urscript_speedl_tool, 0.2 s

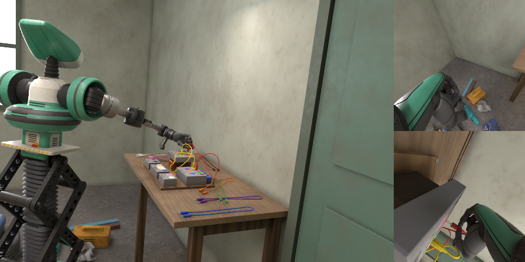R -4 401 1811, 46 22 -86, 86 12 50, 0, tips 18 36 106, 19 56 108, 6 45 63, -10 44 56, -22 42 51. L -864 267 1969, 30 95 -2, -8 0 -100, 10, tips 18 -29 106, 18 -64 108, 6 -43 74, -10 -40 66, -21 -39 60. Base. Camera 545, 2 16 99, 100 -9 0

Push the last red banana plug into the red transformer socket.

speedl(in_tool([-0.033, -0.004, -0.007, 0.00, 0.00, 0.00]), a=5) # right
rq_move(255) # right
set_thumb([0.000, 0.000, 0.000]) # right
set_index([0.000, 0.000, 0.000]) # right
set_middle([0.000, 0.000, 0.000]) # right
set_ring([0.000, 0.000, 0.000]) # right
set_little([0.000, 0.000, 0.000]) # right
speedl(in_tool([0.000, 0.000, 0.000, 0.00, 0.00, 0.00]), a=5) # left
rq_move(228) # left
set_thumb([0.000, 0.000, 0.000]) # left
set_index([0.000, 0.000, 0.000]) # left
set_middle([0.000, 0.000, 0.000]) # left
set_ring([0.000, 0.000, 0.000]) # left
set_little([0.000, 0.000, 0.000]) # left
set_base([0.000, 0.000, 0.00])
